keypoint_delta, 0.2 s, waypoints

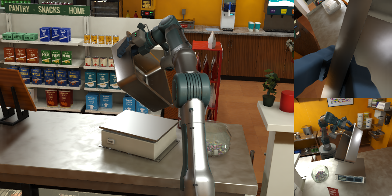R -103 373 1533, -80 52 30, 59 59 55, 2. Camera 812, 1 34 94, 100 -2 0

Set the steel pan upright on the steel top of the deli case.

R380525484535556460529544462
